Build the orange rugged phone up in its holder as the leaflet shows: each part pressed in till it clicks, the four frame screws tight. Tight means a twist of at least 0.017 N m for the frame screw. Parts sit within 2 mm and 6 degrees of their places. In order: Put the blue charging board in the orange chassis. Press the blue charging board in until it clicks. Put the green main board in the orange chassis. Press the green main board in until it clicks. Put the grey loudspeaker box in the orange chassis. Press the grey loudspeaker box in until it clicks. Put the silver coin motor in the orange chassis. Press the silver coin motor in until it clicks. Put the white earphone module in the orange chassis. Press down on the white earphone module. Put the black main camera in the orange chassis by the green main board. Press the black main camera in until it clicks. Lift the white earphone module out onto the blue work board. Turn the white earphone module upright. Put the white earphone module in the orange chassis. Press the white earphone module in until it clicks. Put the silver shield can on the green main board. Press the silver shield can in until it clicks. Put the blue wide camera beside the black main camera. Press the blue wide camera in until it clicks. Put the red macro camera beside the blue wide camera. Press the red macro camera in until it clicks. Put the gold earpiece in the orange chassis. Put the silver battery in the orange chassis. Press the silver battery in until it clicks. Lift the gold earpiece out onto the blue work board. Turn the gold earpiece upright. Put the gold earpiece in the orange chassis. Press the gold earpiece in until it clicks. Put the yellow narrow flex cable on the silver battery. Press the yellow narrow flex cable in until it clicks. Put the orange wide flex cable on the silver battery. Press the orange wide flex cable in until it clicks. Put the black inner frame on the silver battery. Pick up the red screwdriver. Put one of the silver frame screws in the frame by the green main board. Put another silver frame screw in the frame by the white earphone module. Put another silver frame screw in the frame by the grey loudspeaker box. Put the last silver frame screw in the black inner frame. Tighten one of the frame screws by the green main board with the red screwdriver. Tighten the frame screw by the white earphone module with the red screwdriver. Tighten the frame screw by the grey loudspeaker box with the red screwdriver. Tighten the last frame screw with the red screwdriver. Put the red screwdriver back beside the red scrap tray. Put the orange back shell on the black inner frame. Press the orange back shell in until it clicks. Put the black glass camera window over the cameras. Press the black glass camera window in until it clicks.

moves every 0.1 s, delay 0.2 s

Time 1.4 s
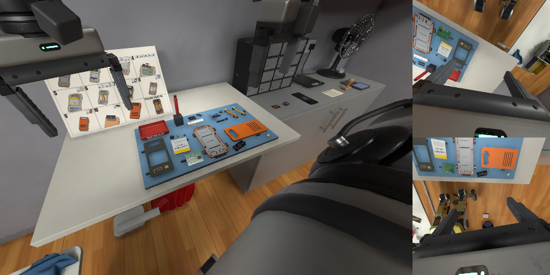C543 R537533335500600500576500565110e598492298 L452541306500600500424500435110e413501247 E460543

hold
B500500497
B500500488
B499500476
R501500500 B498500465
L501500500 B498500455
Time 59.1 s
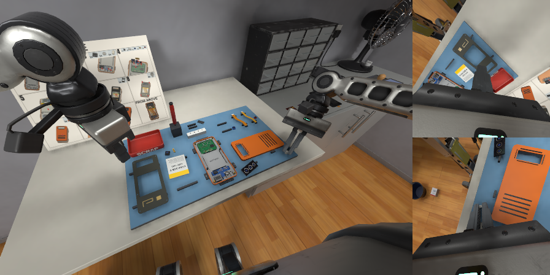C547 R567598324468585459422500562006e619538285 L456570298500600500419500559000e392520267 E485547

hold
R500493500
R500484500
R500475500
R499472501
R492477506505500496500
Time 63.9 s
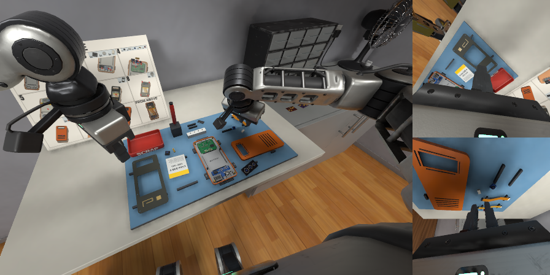C547 R536588350530588537422500562022e591539313 L456570298500600500419500559000e392519267 E485547

R499503500479500517500
R499502500485500513500
R500501499492500507500
hold
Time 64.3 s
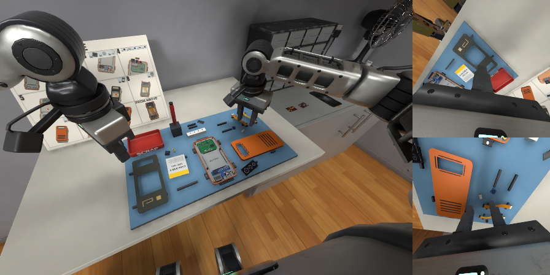C547 R536588350506600507422500562035e595540310 L456570298500600500419500559000e392519267 E485547

hold
hold
R500509500500501500481
R499516499500502500500
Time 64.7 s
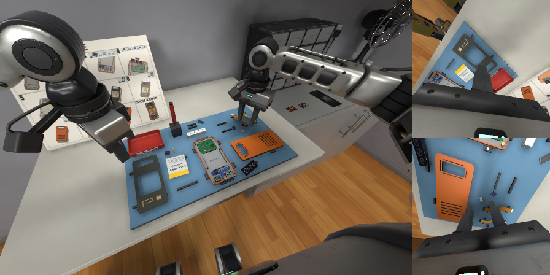C547 R536589349500600500422500562035e596540309 L456570298500600500419500559000e392519267 E485547

R499512499
hold
hold
hold
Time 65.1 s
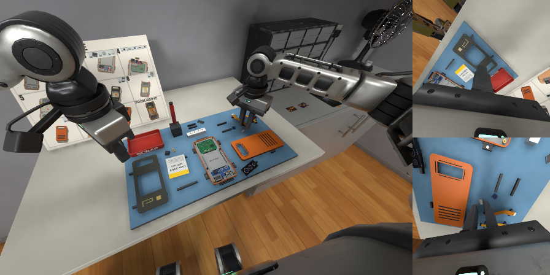C547 R536593349500600500423500564016e596542309 L456570298500600500419500559000e392519267 E485547

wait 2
R500505500
R500510500
R500512499
R500511500
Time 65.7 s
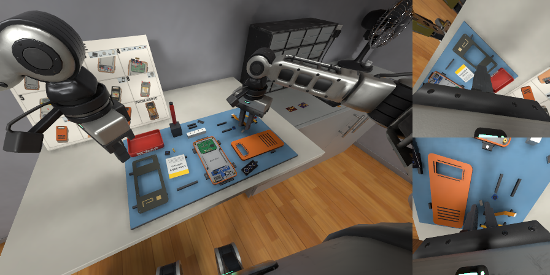C547 R536594349500600500423500564016e596542309 L456570298500600500419500559000e392519267 E485547

R500508500
R500505500
hold
hold
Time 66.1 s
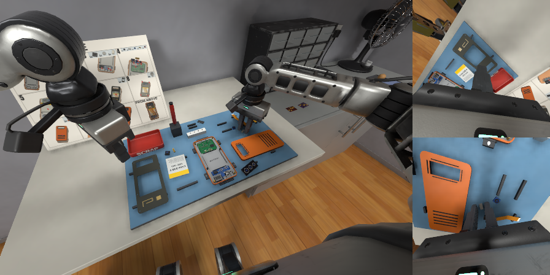C547 R536599349500600500423500564016e596544309 L456570298500600500419500559000e392519267 E485547

R500500500500500500496
hold
hold
hold
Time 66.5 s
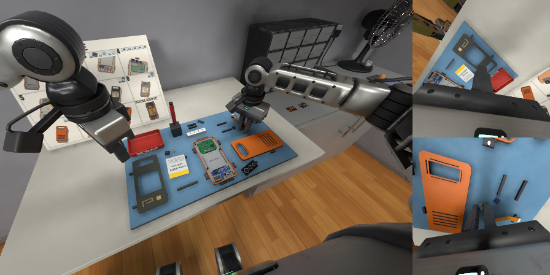C547 R536599349500600500423500563012e596544309 L456570298500600500419500559000e392519267 E485547

R500500500500500500496
hold
R500500500500500500497
hold
hold
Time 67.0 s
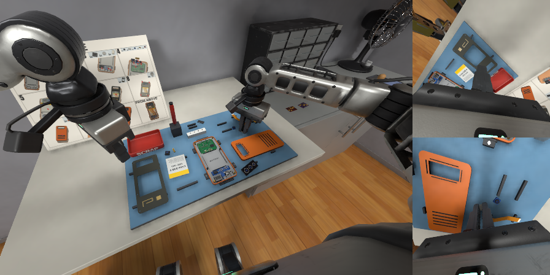C547 R536599349500600500423500563007e596544309 L456570298500600500419500559000e392519267 E485547

R500500500500500500506
hold
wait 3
R500492500
R500484498500499500500
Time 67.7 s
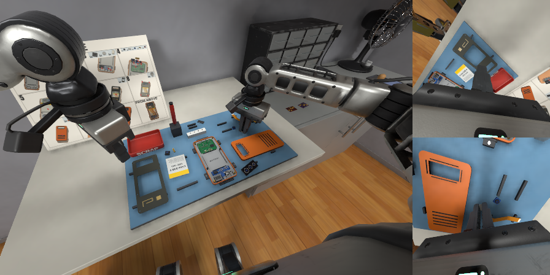C547 R536599349500600500423500563006e596544309 L456570298500600500419500559000e392519267 E485547

R496482489500493500500
R492486477500485500500e503493499
R487489463500475499500e505493498
R484491453500466500500
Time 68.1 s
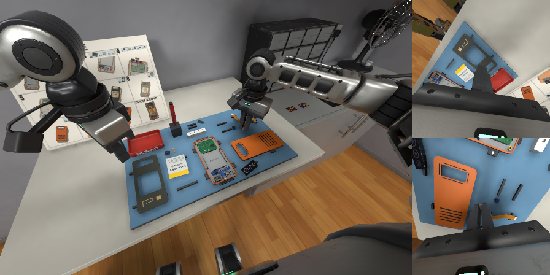C547 R534593346500600500418499557006e596542309 L456570298500600500419500559000e392519267 E485547

R482495449499462500500
R482498449499461500500
R482501450499461500500
R483504453499464500500
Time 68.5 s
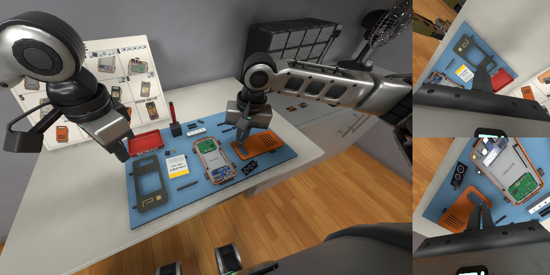C547 R527590325500600501400500510006e598541308 L456570298500600500419500559000e392519267 E485547

R487507462499473500500
R491509473500483500500
R495506486500492500500
hold
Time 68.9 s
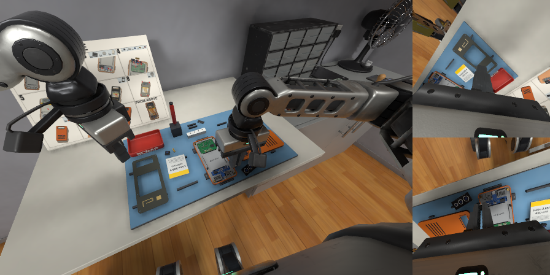C547 R521592307500600500407500463006e594543310 L456570298500600500419500559000e392519267 E485547

hold
R500500500
R500501500
R500506500
R500510500
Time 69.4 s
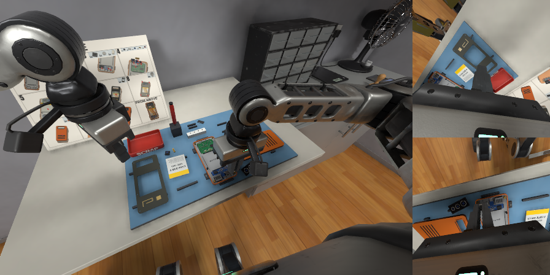C547 R520593305500600500409500459006e592544311 L456570298500600500419500559000e392519267 E485547

R499510500
R499507500
hold
R500501500500500500510
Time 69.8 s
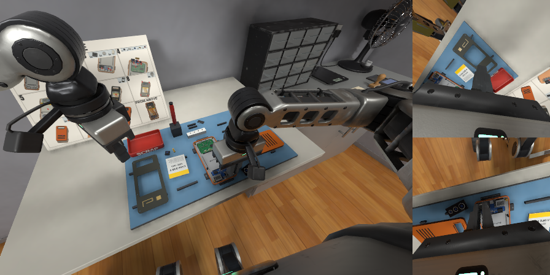C547 R520596305500600500409500460006e592546311 L456570298500600500419500559000e392519267 E485547

R500500500500500500506
hold
R500497500
R500494500500500500488
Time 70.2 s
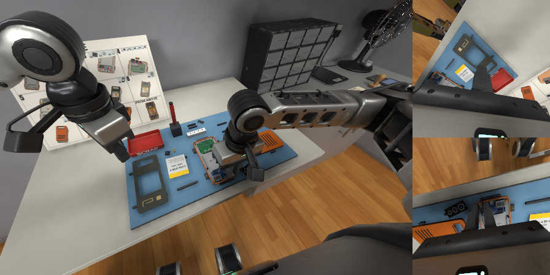C547 R520597305500600500409500460012e592546311 L456570298500600500419500559000e392519267 E485547

hold
hold
R497501499
R495503498
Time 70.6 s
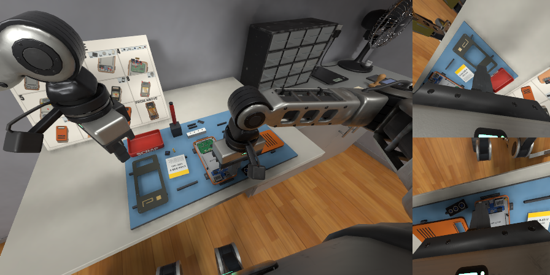C547 R520595305500600500409500460000e592546311 L456570298500600500419500559000e392519267 E485547

R496504498
R498505499
R500506500
R500507500
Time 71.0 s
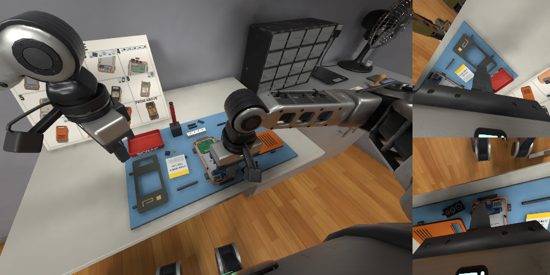C547 R519597304500600500409500460000e590546312 L456570298500600500419500559000e392519267 E485547

R500509500
R501512500
R501513500
R501512500
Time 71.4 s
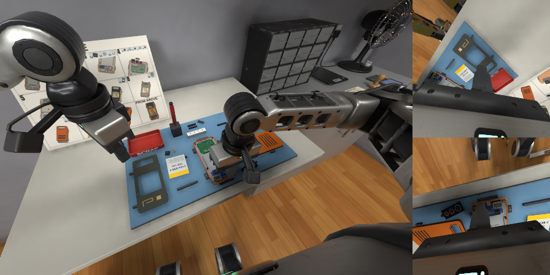C547 R518598304500600501409500459000e590547312 L456570299500600500419500559000e392520267 E485547

R501507500
R501503500
R501502500
Re501497500
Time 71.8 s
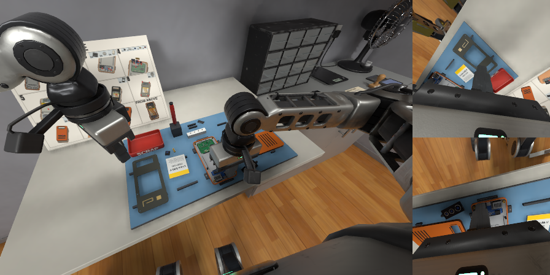C547 R519598304500600501409500459000e590547312 L456570298500600500419500559000e392520267 E485547

hold
hold
R500494500 L506503511500510500524
R502485502 L513507523500522500500
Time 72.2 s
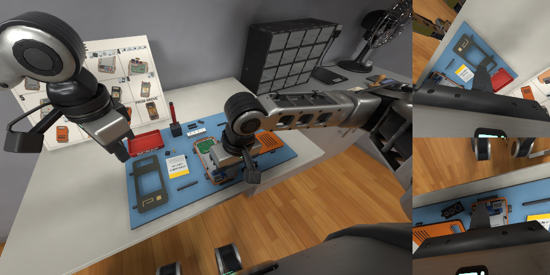C547 R519598304500600500409500459000e590546312 L456570298500600500419500559000e392520267 E485547

R508480508500502500500 L518518532500533500500
R516479515500504500500 L520531536500540500500e524515524
R524477523500506500500 L521538536500541500500e526517523
R531474529500509500500 L519539534501538500500
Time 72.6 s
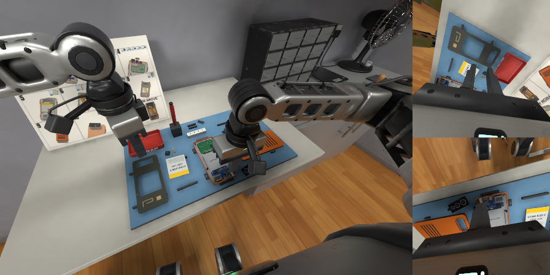C547 R521591306500600500408500461000e592544311 L462576309500600499447500585024e397522273 E485547

R534474532500510500500 L515533526501528500500
R534476533500511500500 L510526518501517499500
R535477533500511500500 L505514510501508499500
R536478534500511500500
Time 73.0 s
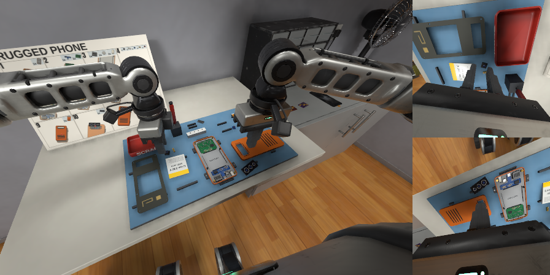C547 R534580319500600500403500474000e603537305 L469591322500600499493501600024e408530282 E485547

R536481533500511499500 L500500500
R534485532500511499500e508491492
R528492527500508500500
R521499520500505500500
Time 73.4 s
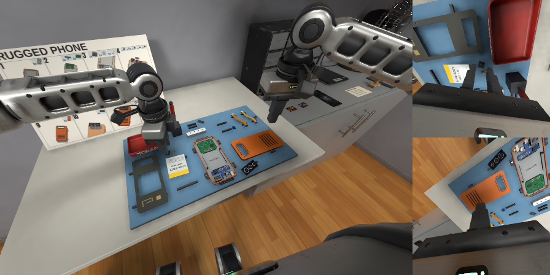C547 R550571334500600500400500491000e610533298 L470593323500600500497500600024e410532283 E485547

R511501510
R503501503501501499500
hold
hold
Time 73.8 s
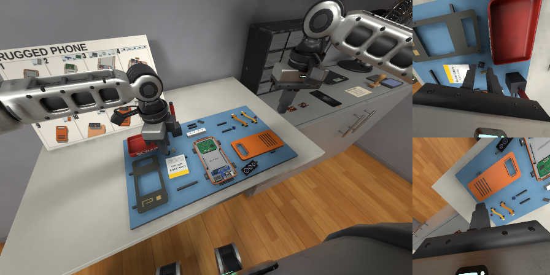C547 R557570341500600499400500498000e612532296 L470593323500600500497500600024e410532283 E485547

L500505500500500500496
L499511500
L499513500
L499511500
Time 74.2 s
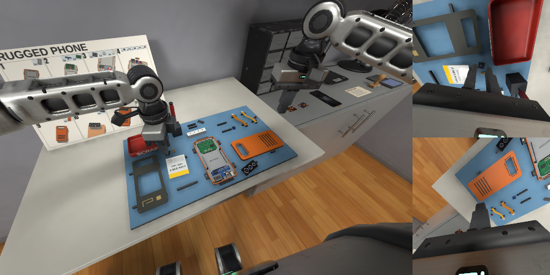C547 R557570341500600500400500498000e612532296 L470595323500600500497500600020e410533283 E485547

L500508500
L500505500
hold
hold
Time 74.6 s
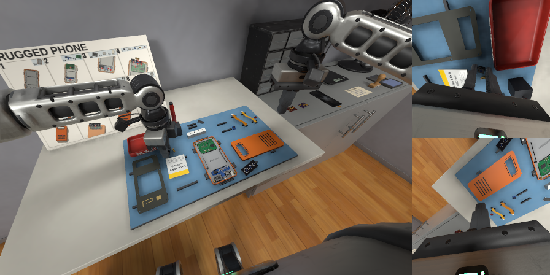C547 R557570341500600500400500498000e612532296 L470599323500600500497500600020e410535283 E485547

L500500500500499500495
hold
hold
hold
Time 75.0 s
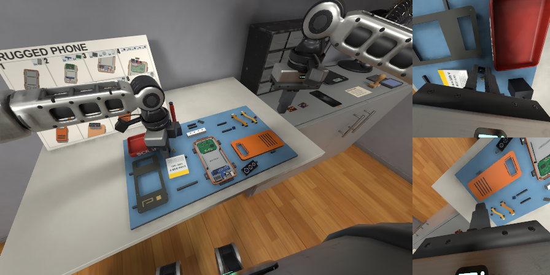C547 R557570341500600500400500498000e612532296 L470599323500600500496500600015e410535283 E485547

hold
hold
L500500500500501500496
hold
L500500500500500500495
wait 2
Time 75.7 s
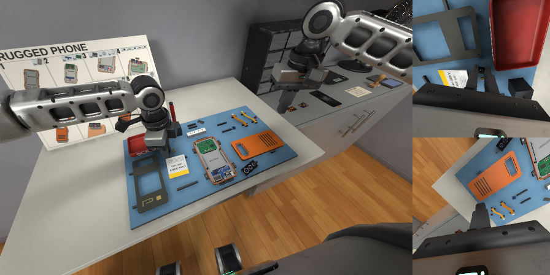C547 R557570341500600500400500498000e612532296 L470599323500600500497500600014e410535283 E485547

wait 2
L500492500
L502485501
L509483502500497500500
L518484505500493501500
L530487509500488501500e528491514
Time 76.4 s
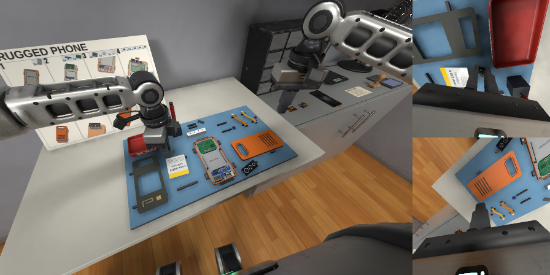C547 R557570341500600500400500498000e612532296 L470596323500600500497500600014e410534283 E485547

L539492512500484500500e536493516
L542498513500482500500
L540502512500483499500
L531507509501487499500
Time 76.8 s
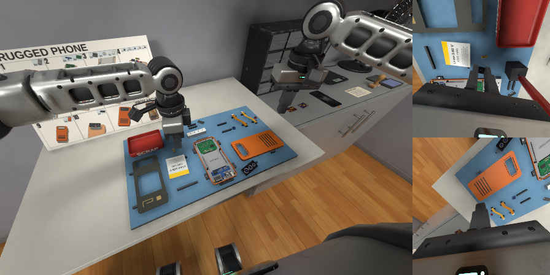C547 R557570341500600500400500498000e612532296 L482591327500600500480500598014e422531289 E485547

L521509506501492500500
L511507503500496500500
hold
hold
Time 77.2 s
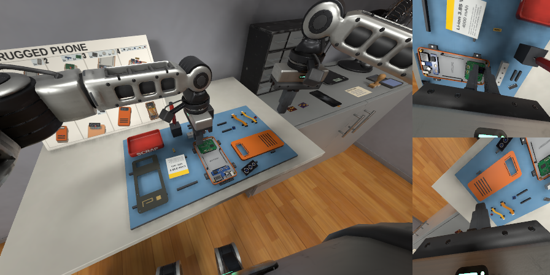C547 R557570341500600500400500498000e612532296 L496593331500600500461500592014e436533293 E485547

hold
hold
L500505501
L500511500
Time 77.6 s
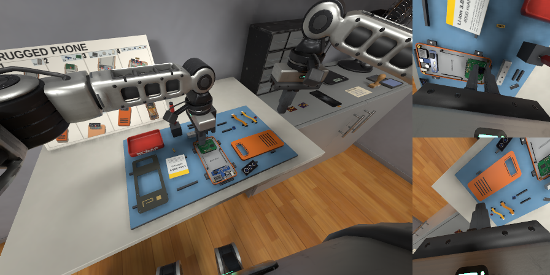C547 R557570341500600500400500498000e612532296 L497594331500600500460500591014e436533293 E485547

L500511500
L500506500
L500503500
L500502500500500500510
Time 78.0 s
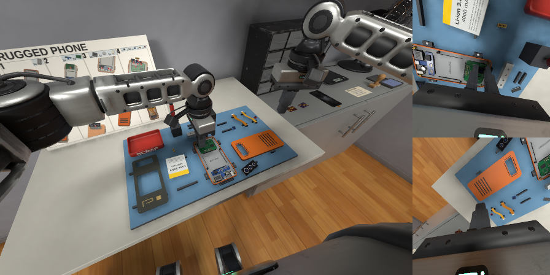C547 R557570341500600500400500498000e612532296 L497597332500600500460500592014e437535293 E485547

L500501500500500500506
L500498500
L500491500
L500484500
